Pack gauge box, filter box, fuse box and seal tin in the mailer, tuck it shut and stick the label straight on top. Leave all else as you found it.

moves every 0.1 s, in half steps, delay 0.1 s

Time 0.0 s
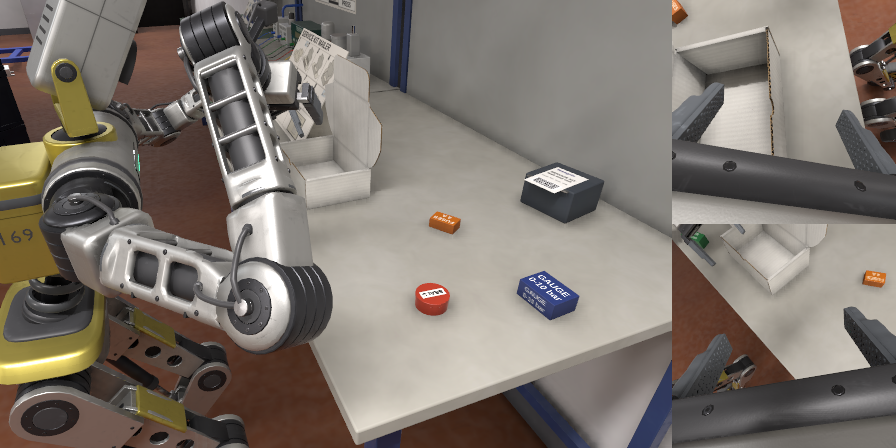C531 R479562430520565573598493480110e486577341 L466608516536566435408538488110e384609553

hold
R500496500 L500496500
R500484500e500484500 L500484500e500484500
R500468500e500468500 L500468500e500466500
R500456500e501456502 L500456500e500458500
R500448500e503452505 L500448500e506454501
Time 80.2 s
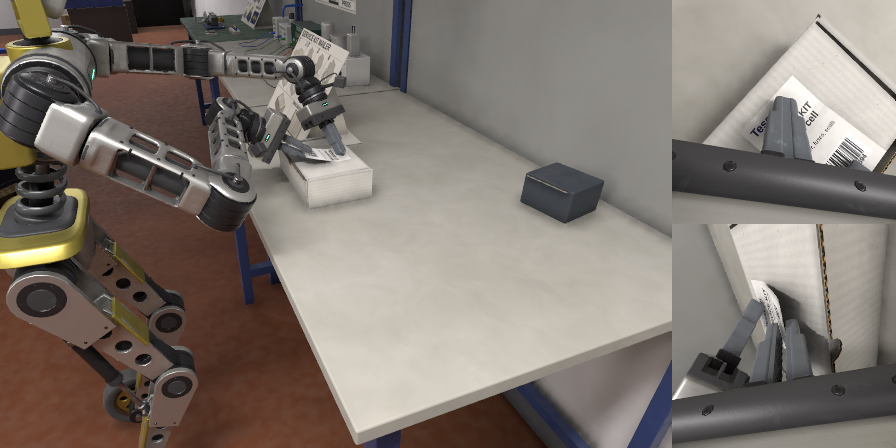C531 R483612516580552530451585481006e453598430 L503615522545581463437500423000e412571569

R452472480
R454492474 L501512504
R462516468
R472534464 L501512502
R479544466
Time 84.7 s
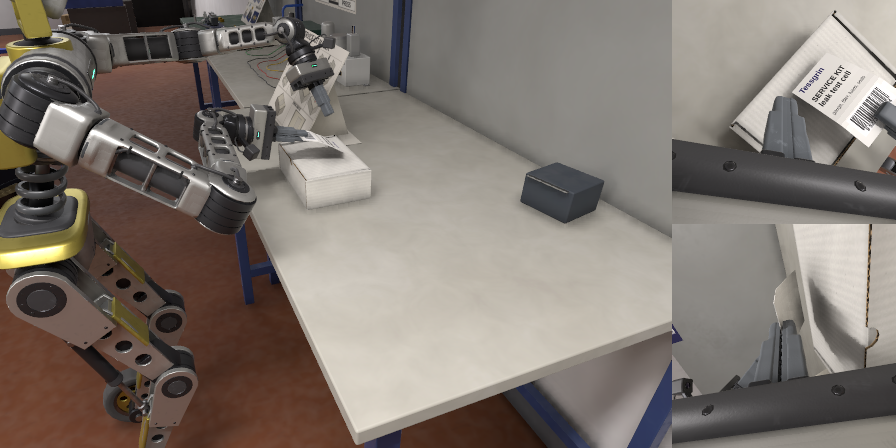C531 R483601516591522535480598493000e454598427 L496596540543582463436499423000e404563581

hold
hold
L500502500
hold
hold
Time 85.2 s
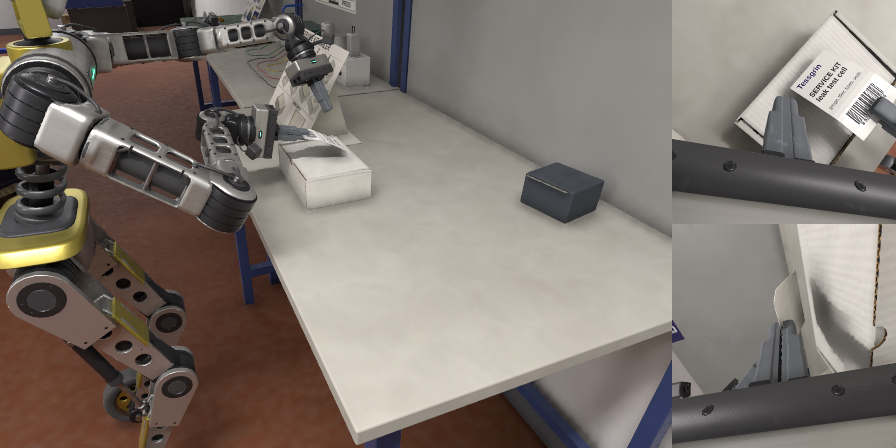C531 R484601517591521535481598493000e454597429 L495595541543582463436499423000e404563581

L501502502
hold
L500502500
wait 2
R506512501498500501500
R510524503496500505500
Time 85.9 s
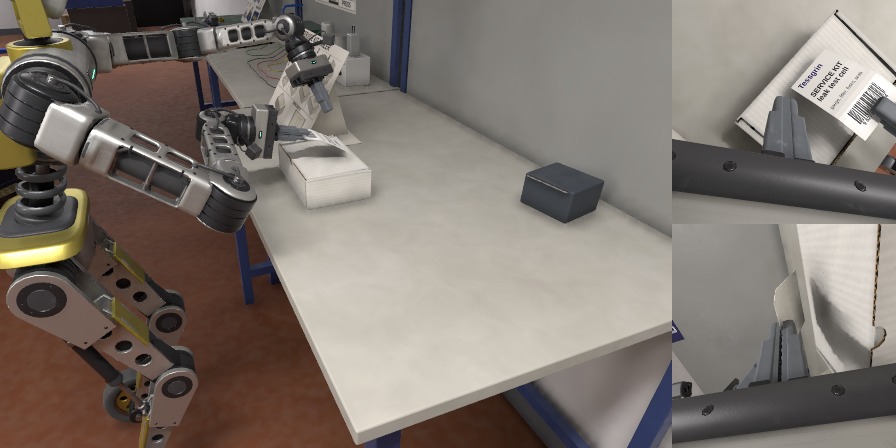C531 R484601516591521535480598493000e454597429 L496596542543582463436499423000e404563581

R508530501494500512500
R506528501493498517500e503496500 L500502497
R500526500492498520500e504494499 L506508484
R497520500493500522500e502496503 L513518466
R496518498493500522500 L522532445502498499500
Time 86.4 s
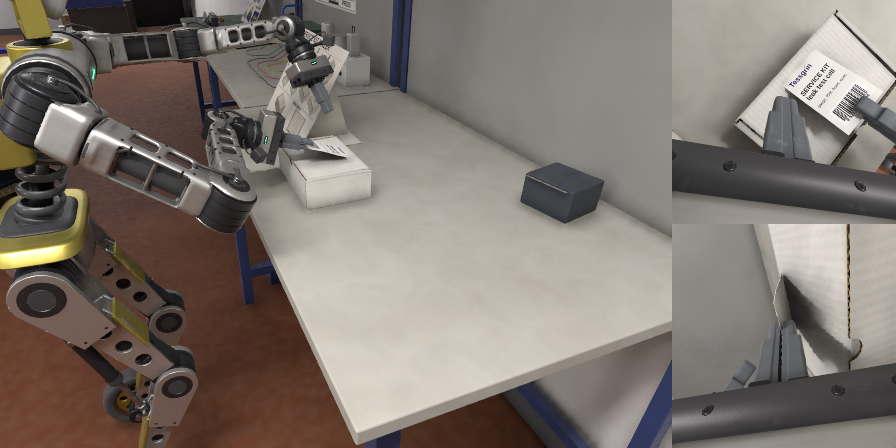C531 R485608517588534534469594487000e454597428 L496596540543582463436499423000e404563581

R496520498491500521500 L526542430500498497500
R498518497492502520500 L522550438
R497514500494500516500 L516554454
R497508500497500510500 L511548470
L506536484
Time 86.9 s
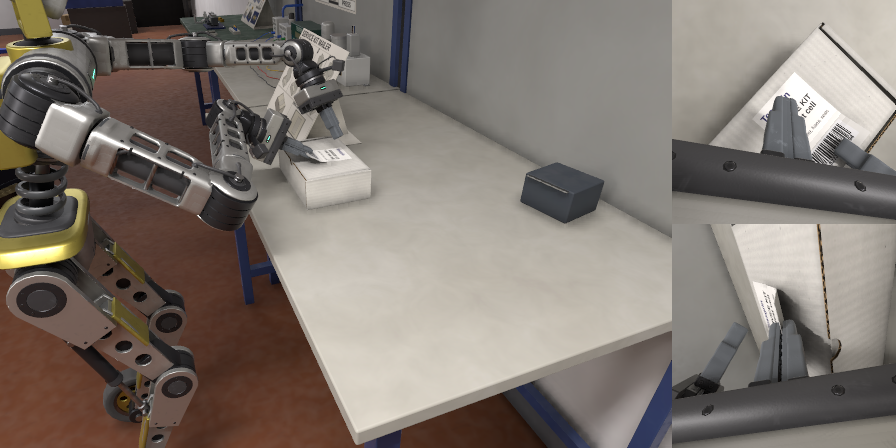C531 R484613516580552530452585481001e454597430 L502608525544582464437500422000e411568572

R500500500 L501518492
hold
hold
L501500502
hold
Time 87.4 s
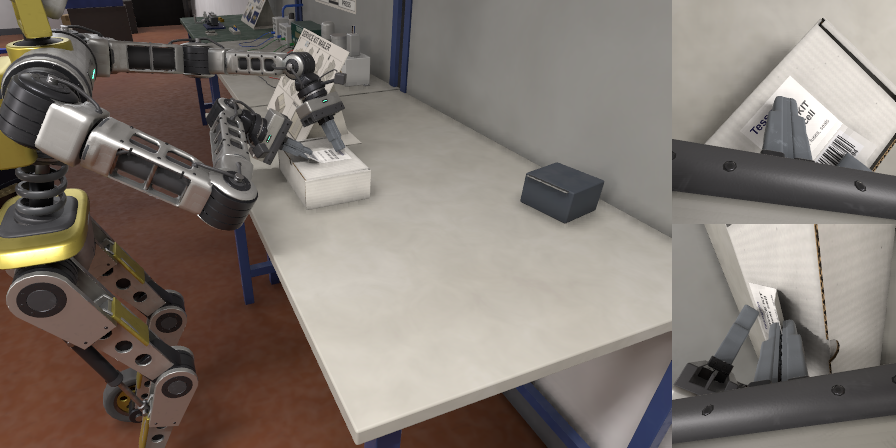C531 R484614516579553530450585481001e454597430 L503613522544582464437500422000e412570570

L500500500
L500504500
L500506500
L500506500
L500506500
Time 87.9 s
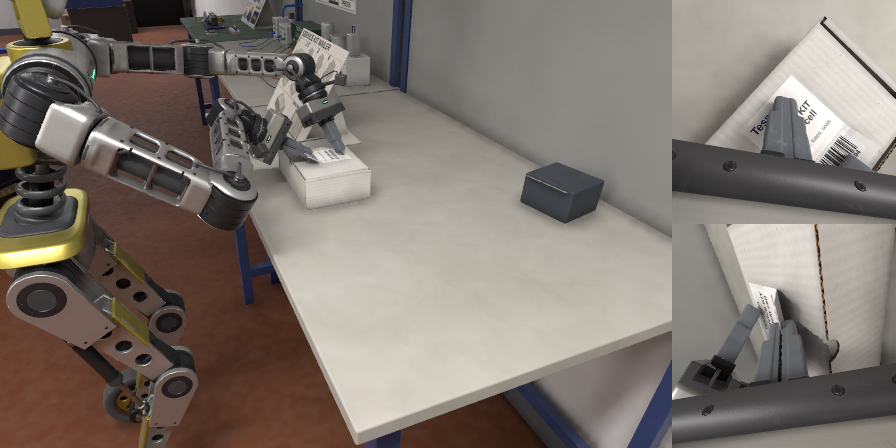C531 R484614516579553530450585481001e454597430 L503614523544582464437500422000e412571570

L500506500
L500504500
hold
L500502500
R500500500
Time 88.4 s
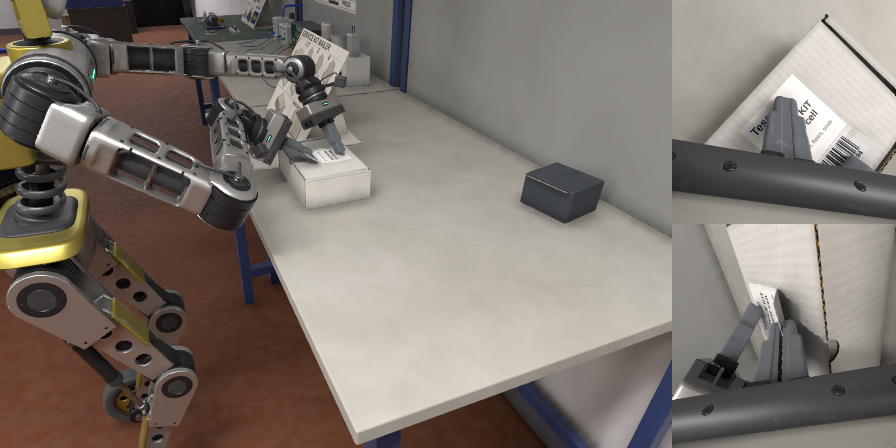C531 R484614516579553530450585481001e454597430 L503615522544582464437500422000e412571570

hold
R500500500500500500512
R501496502 L500506500
R501496502 L500508500
R504494502 L501510502
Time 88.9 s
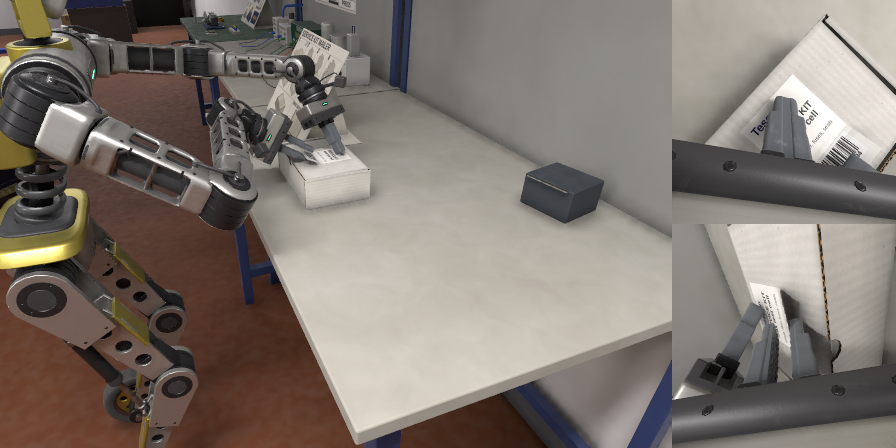C531 R484613517579553530450585481013e454597430 L503615522545582464437500422000e412571570

R506496501
L501512502
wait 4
R503502500
hold
L500514500
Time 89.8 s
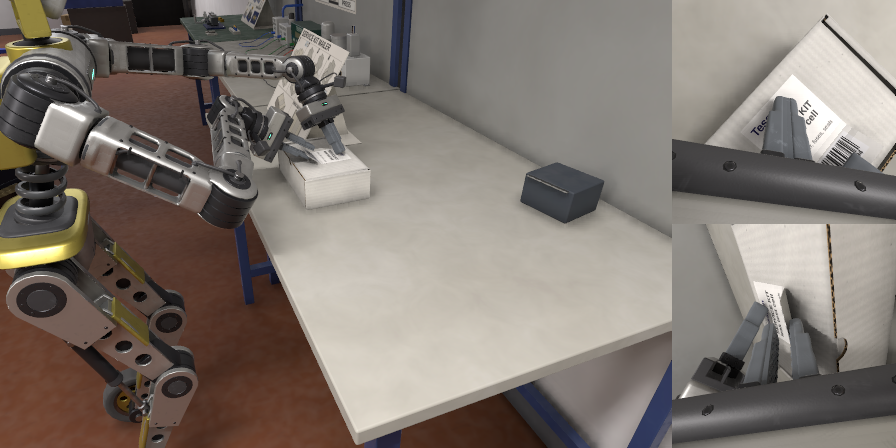C531 R485612517579553530450585481013e454596430 L503615522545582463437500422000e412572570

hold
hold
R490494497
R477484492 L501514502501500502500
R464474484
R458464476
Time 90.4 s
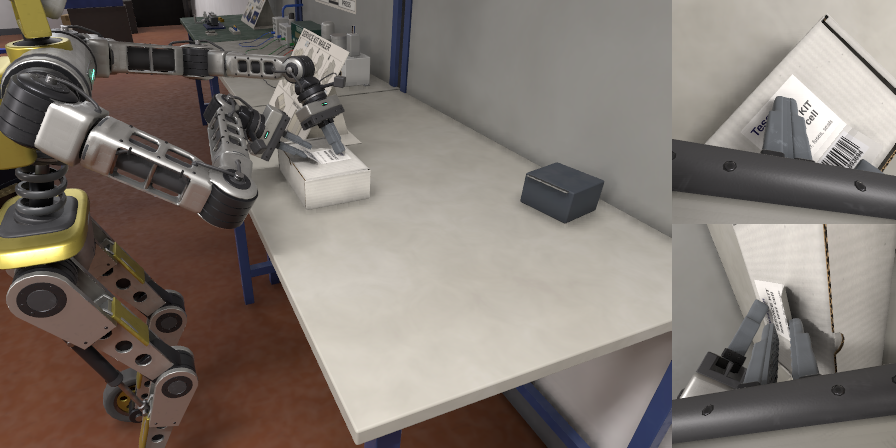C531 R482611516579553530450585481013e454596430 L503615522545581463437500422000e411572570

R472454461
R492444444
R506434432
R510430427
R513428425e513458439
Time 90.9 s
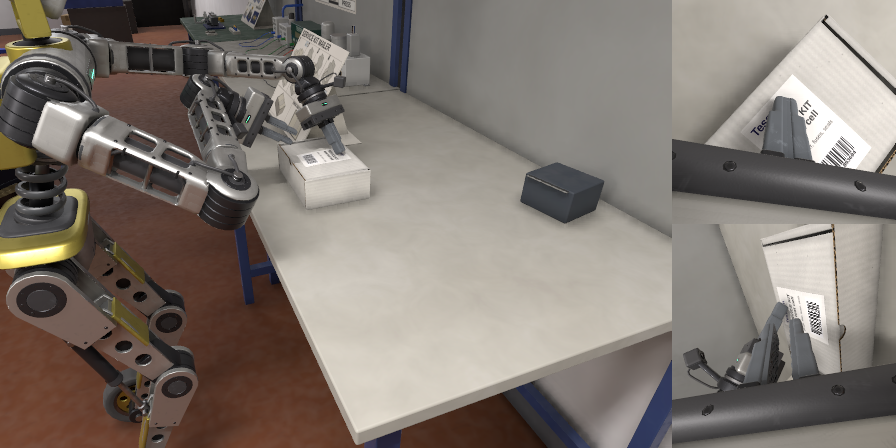C531 R476596503579553530450585481013e457593423 L503615522545581463437500422000e411572570

R512432428
R510444441
R508462460
R507480478
hold
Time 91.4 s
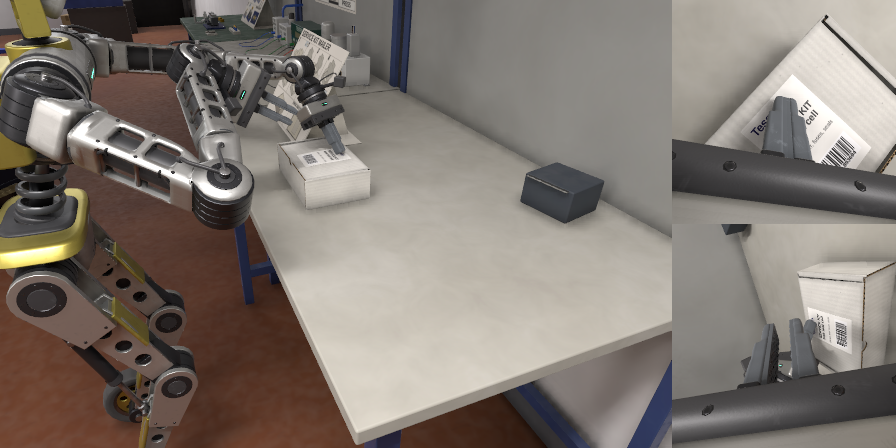C531 R479580486579553530450585481013e459584409 L503615522545581463437500422000e411572570

hold
hold
hold
L500490500
L496480498
L479480491
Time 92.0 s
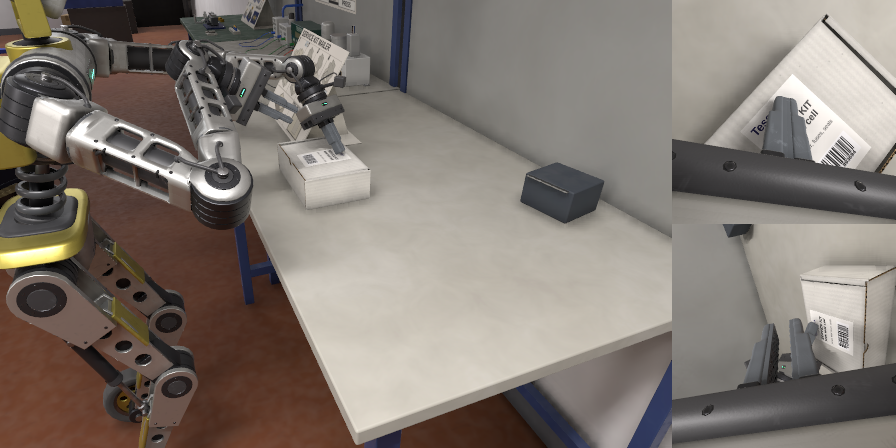C531 R479579485579553530450585481013e459583408 L503615523544582464437500422000e412571570

L458490486
L460504484
L472518488
L485524493
L494524499
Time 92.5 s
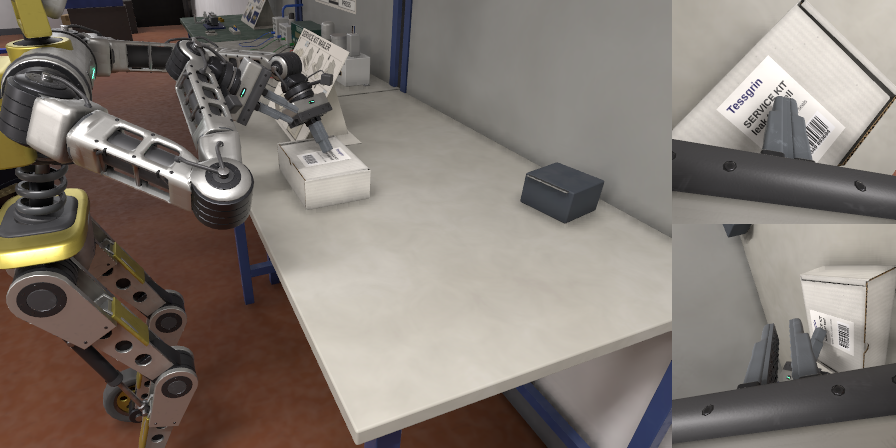C531 R479579485579553530450585481013e459583409 L495614519545582464437500422000e408571575

L498516501
hold
hold
R501502502500500500540 L500500500
R501502502500500500540 L497488500
R500500500500500500536 L489478495
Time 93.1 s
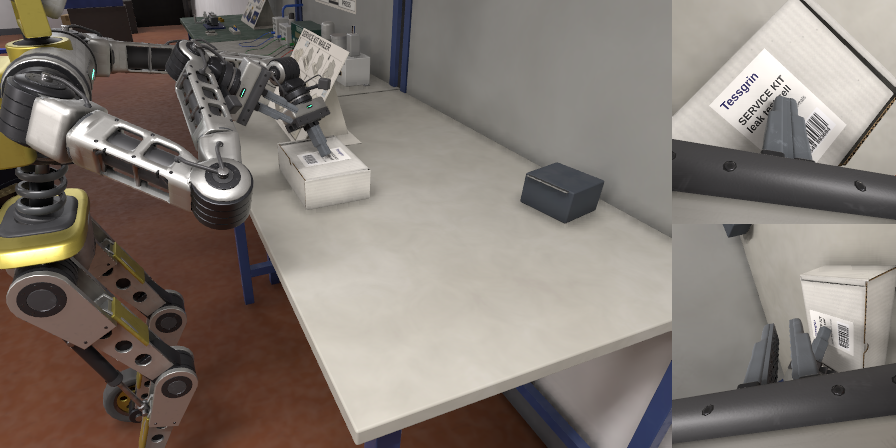C531 R479579485579553530450585481024e459583409 L494615519545582464437500422000e407572576

L476478490
L464490487
L458502486
L471514491
L489522495
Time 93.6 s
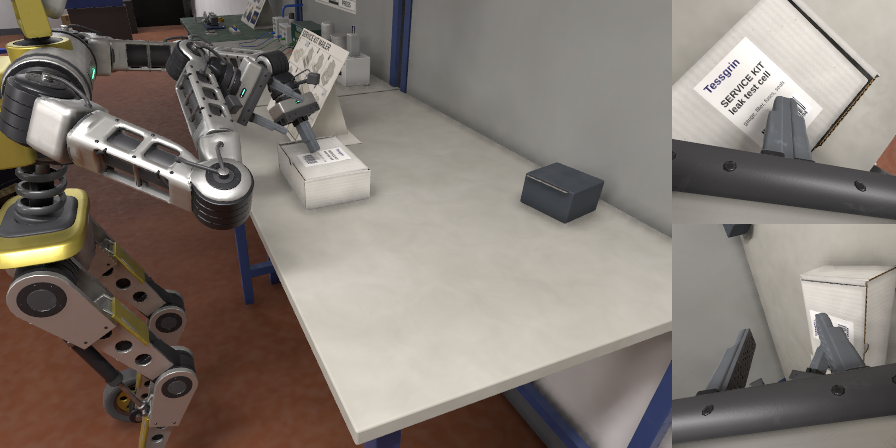C531 R479579485579553530450585481060e459583409 L487612516545582464437500422000e404570579

L498524497
L499522498
L500512500
hold
hold
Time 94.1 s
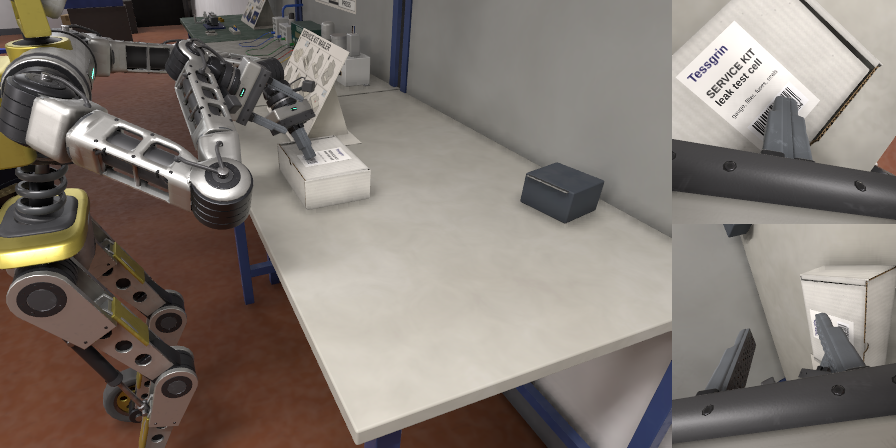C531 R479579485579553530451585481060e459583409 L485616516545581464437500422000e403572580

L500496500501500502540
L498478501
L500450503
L495434511
L484436533
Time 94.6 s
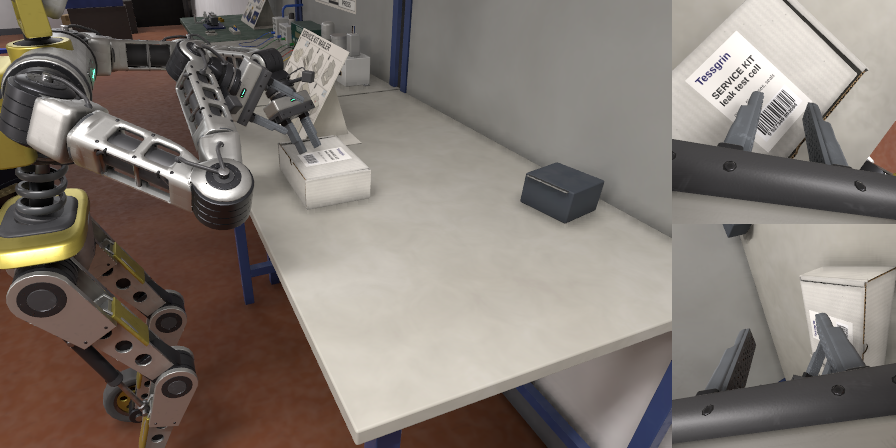C531 R479579485579553530450585481060e459583409 L485608516545582464437500422040e404570580

L473442556
L466446570
L464446574
L463448575
L465450571
